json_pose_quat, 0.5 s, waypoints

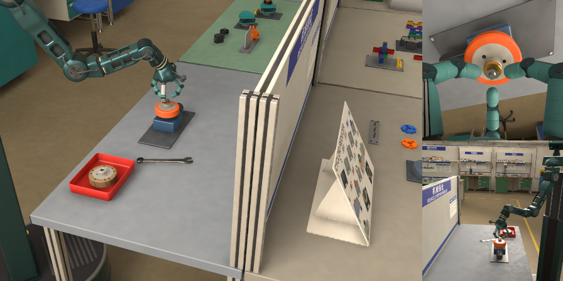R 574 -114 138, 2 0 -100, -100 5 -2, 35, tips 0 -26 136, 22 13 136, -22 13 136. Base. Camera -70 -1682 1059, 40 73 -55, 88 -47 2
{"arm": {"position": [0.574, -0.114, 0.138], "rotation": [0.008, -0.689, 0.725, -0.009], "gripper": 0.035, "thumb": [0.000, -0.026, 0.136], "index": [0.022, 0.013, 0.136], "middle": [-0.022, 0.013, 0.136]}, "base": [0.000, 0.000, 0.000]}

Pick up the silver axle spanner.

{"arm": {"position": [0.574, -0.115, 0.164], "rotation": [0.000, -0.701, 0.713, 0.001], "index": [0.023, 0.013, 0.136], "middle": [-0.023, 0.013, 0.136]}}
